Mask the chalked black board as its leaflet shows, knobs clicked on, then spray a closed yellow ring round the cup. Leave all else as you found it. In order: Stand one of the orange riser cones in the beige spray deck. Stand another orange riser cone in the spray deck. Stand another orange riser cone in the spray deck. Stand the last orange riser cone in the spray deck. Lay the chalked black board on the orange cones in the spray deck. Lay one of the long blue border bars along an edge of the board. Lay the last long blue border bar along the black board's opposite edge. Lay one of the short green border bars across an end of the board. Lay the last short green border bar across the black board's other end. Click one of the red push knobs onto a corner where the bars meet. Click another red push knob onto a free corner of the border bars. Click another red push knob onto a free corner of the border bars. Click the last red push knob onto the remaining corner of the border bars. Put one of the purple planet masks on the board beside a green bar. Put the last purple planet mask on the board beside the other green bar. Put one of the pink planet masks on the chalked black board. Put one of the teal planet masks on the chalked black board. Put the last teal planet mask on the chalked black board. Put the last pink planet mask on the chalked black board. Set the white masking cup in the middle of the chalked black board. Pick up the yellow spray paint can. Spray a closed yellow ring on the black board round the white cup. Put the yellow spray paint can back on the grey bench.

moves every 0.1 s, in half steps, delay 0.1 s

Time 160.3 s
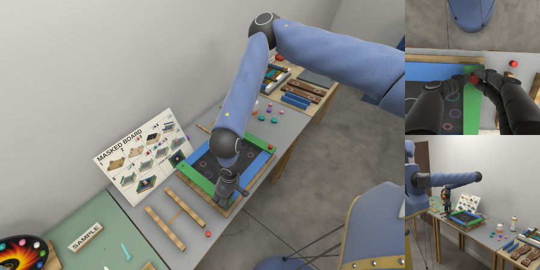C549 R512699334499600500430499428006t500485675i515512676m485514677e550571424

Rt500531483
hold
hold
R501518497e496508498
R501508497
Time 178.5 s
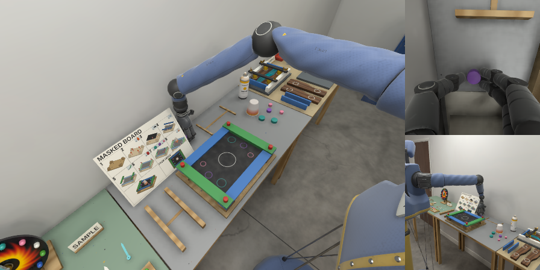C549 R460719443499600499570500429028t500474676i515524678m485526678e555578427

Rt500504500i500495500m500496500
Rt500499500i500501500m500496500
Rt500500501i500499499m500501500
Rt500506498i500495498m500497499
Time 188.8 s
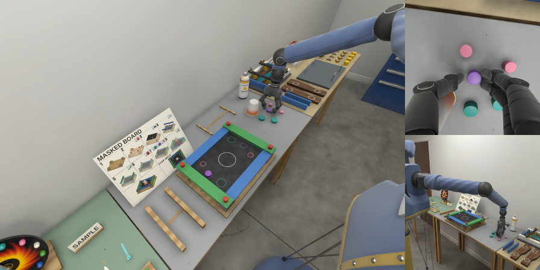C549 R597720496499600499577500436033t500471677i515526678m485528678e673577442

Rt500505500i500494500m500496500
Rt500505500i500494500m500496500
Rt500505500i500494500m500496500
Rt500500499i500499499m500496500
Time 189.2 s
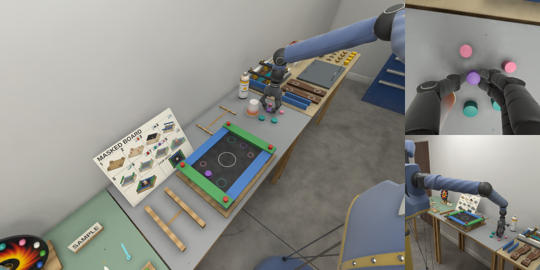C549 R597720496499600499577500436024t500476677i515521679m485523678e673577442

Rt500502499i500498499m500500501
Rt500507498i500494498m500497499
Rt500513496i500490497m500493497
hold
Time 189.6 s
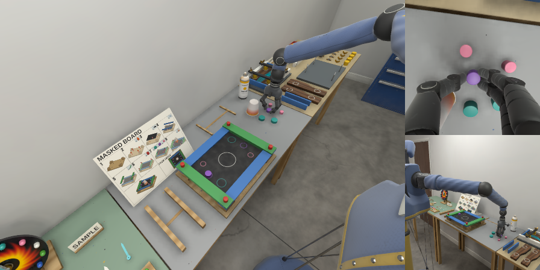C549 R597720496499600499577500436023t500476677i515521678m485523678e673577442

R500494496i500490497
R500476496
R499454494
R496430489
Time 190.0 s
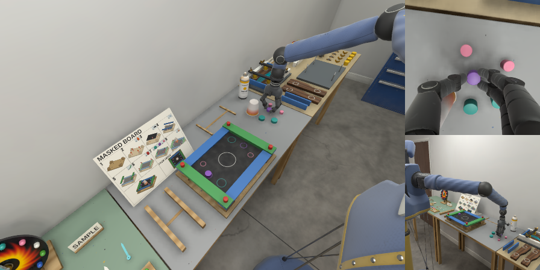C549 R597718496499600499577500436021t500478676i515520678m485522678e674577442

R490414480
R481406469t500512496i500489497m500492498
R472406458499502498500t500513495i500488496m500491497
R459426440t500515495i500487496m500490497
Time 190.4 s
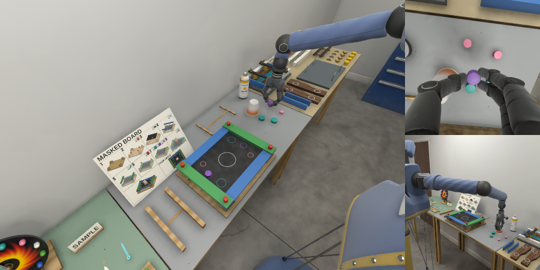C549 R595702492498600499577501436021t500478676i515520678m485522678e681574440

R449452423499502498500i500487495
R442476411e476490507
R440490408497502499500e471492513
R439496406498504501500t500512496i500489496m500491497e470492511
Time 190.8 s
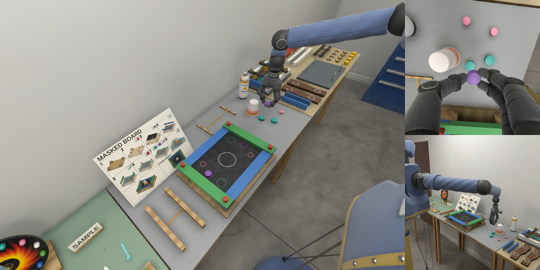C549 R583690475499600499575500434020t500478676i515520678m485522678e680572440

R440500405t500513495i500488496m500490497
R440498405498502501500t500512495i500489496m500491497
R439496403498502501500t500510496i500490496m500492497
R440496405t500512496i500489496m500491497
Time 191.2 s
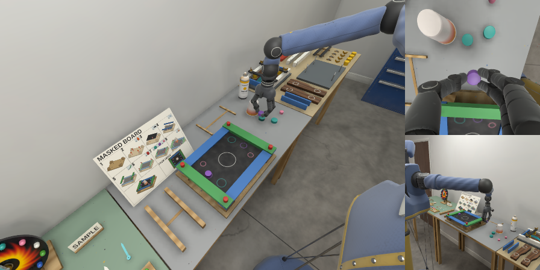C549 R570690455499600499574500433020t500478676i515520678m485522678e672571443

R439498406498504501500t500514495i500488496m500490497e441496515
R439498406t500512495i500489496m500492497e437492515
R439496406500502500500t500514495i500488496m500490497
R441496407500502500500i500487496
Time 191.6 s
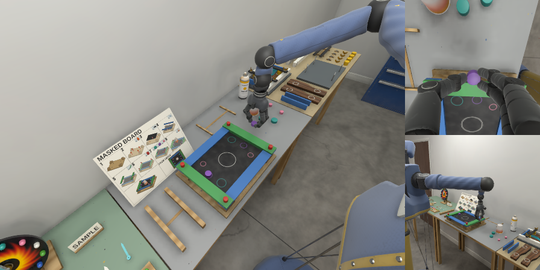C549 R556691435499600499572500431020t500478676i515520678m485522678e659570446

R442498409498504501500t500510497i500491497m500493498
R448502414
R455506429e436502506
R471518452e453506503
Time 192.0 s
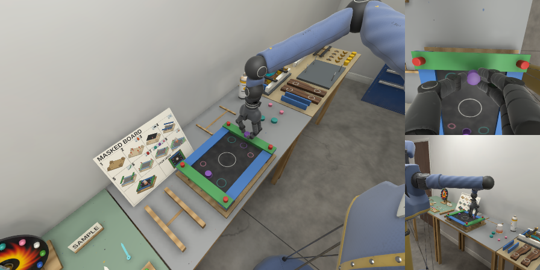C549 R544691417499600499571500430021t500478677i515520678m485522678e642570449

R486524473e472510500
R496516489
R500504496t500511496i500490497
Rt500510497i500491497
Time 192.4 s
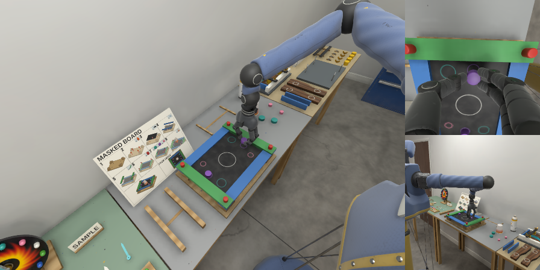C549 R541695412499600499571500430021t500478677i515520678m485522678e634570449

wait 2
R501496497
hold
R502494499
hold
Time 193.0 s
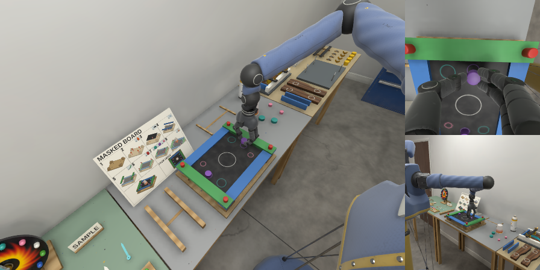C549 R541696412499600499571500430021t500478677i515520678m485522678e634571449

hold
hold
R501516497
R502534499502502499500
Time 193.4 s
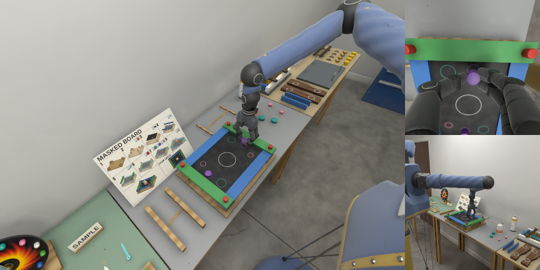C549 R541695412498600499571500430021t500478677i515520678m485522678e635570449

R502536499
R502530496
R502516496
hold
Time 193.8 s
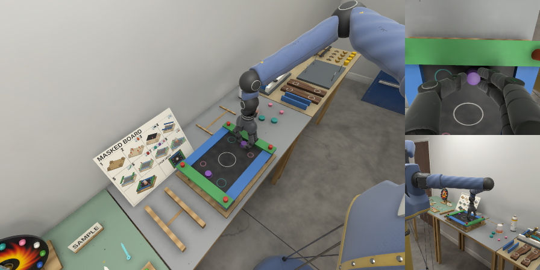C549 R541703412499600499570500429021t500478677i515520678m485522678e633574449

hold
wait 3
Rt500505498i500495499m500496499
Rt500499500i500499500m500499500
Rt500498500i500502500m500502500
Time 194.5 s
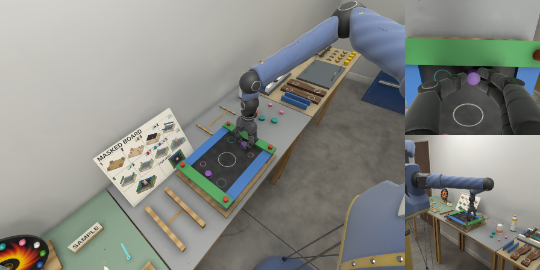C549 R541704412499600499570500429021t500478677i515520678m485522678e633574449

Rt500498500i500503500m500503500
Rt500497500i500504500m500504500
Rt500496500i500506500m500505500
Rm500503500
Rm500501500
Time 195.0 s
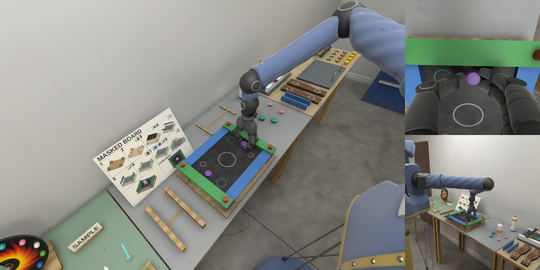C549 R541704412499600499570500429030t500473677i515525679m485526678e633574449

Ri500501499
hold
R500488496
R500474496
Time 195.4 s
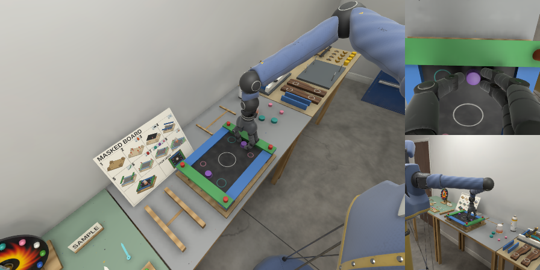C549 R542703412499600499570500429033t500471677i515527678m485527678e633574449

R502458499
R503448501
R515450514e531476498
R541464536
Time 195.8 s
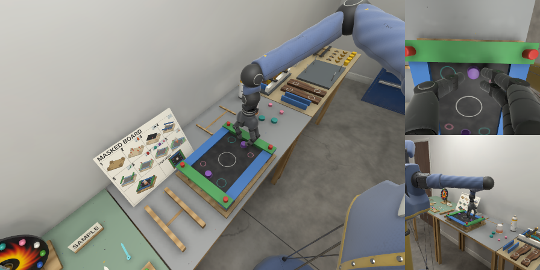C549 R542696413499600499571500429033t500471677i515527678m485527678e635572449

R560478557
R570490570
R575496574
R575498574e586504481
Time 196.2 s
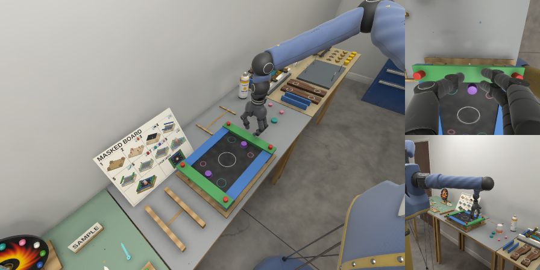C549 R555691426499600499571500429033t500471677i515527678m485527678e652570447

R573496570
R571496571502500499500
R575498574
R575496574
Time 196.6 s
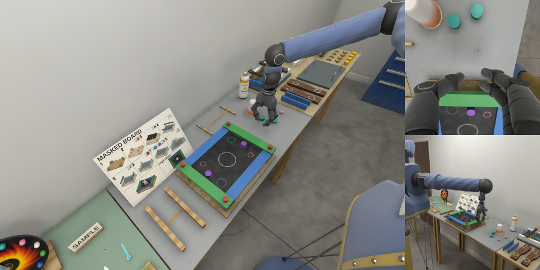C549 R571691443499600499571500429033t500471677i515527678m485527678e671571443

R574496572
R574496572
R575496574
R575496574
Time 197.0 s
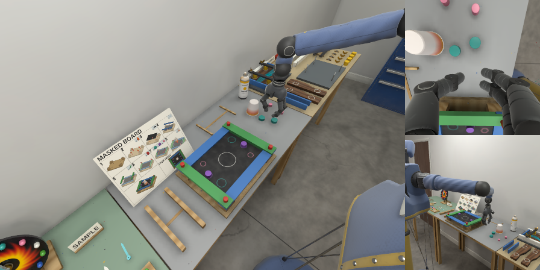C549 R587691460499600499571500429033t500471677i515527678m485527678e686573437

R574498572
R572498573
R572504573
R570516570
